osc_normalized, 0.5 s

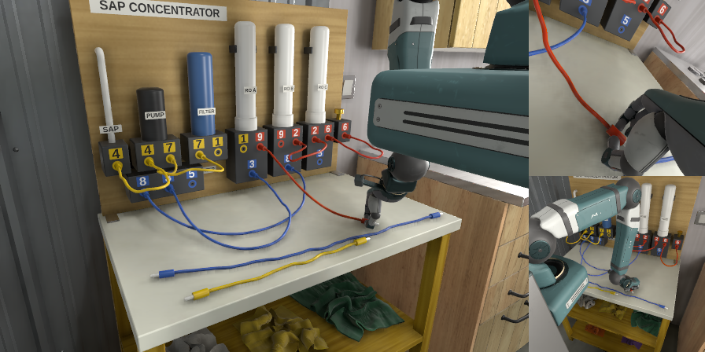R 431 -162 0, 13 14 -98, 75 -66 0, 3, tips 18 34 107, 18 61 108, 6 43 74. Camera -136 478 404, 82 -48 -32, -51 -86 1

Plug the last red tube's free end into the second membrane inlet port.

[0.017, 0.005, 0.001, -0.143, 0.166, 0.306, 1.00, 0.000, 0.008, -0.017, -0.001, -0.014, -0.015, 0.000, 0.000, -0.026]
